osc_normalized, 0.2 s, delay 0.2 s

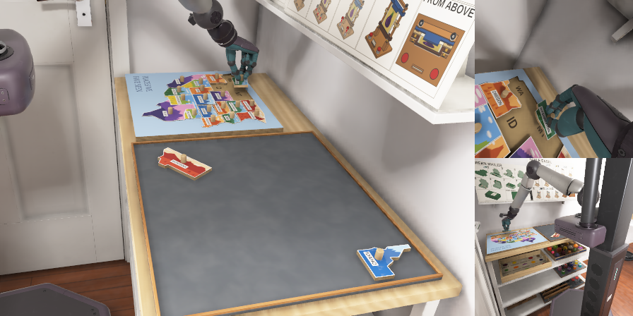R 709 286 60, 13 1 -99, 94 33 13, 4, tips 15 36 124, 23 55 125, 6 56 125, -10 42 56, -22 42 51. Base. Camera 165 -879 511, 37 79 -49, 92 -39 6

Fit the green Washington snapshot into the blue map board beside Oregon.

[0.018, 0.148, -0.009, -0.002, -0.015, 0.094, 1.00, 0.000, 0.000, 0.000, 0.000, 0.000, 0.000, 0.000, 0.000, 0.000, 0.000, 0.000, 0.000, 0.000, 0.000, 0.000, 0.000, 0.000, 0.000]
